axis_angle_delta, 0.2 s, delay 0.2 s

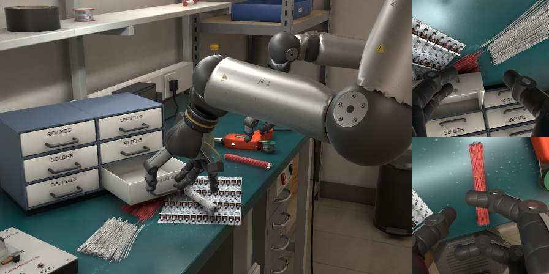R 506 -242 92, 30 -7 -95, -22 -97 0, 53, tips 0 -36 145, 23 -5 136, 0 34 147, -23 -20 112. L 539 179 105, 47 -5 -88, 50 84 22, 50, tips 0 35 145, 23 -96 134, 0 -33 146, -23 -39 147. Camera 86 1015 500, 39 -87 -30, -91 -41 -1

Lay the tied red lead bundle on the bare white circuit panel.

right position: 1.4 -0.2 -2.5; rotation: 0.02 -0.05 1.00 0.3; gripper: 5.3; thumb: 0.0 -0.1 0.0; index: 0.0 0.0 0.0; middle: 0.0 0.0 0.0; ring: 0.0 0.0 0.0
left position: 0.0 0.0 0.0; gripper: 5.0; thumb: 0.0 0.0 0.0; index: 0.0 0.0 0.0; middle: 0.0 0.0 0.0; ring: 0.0 0.0 0.0
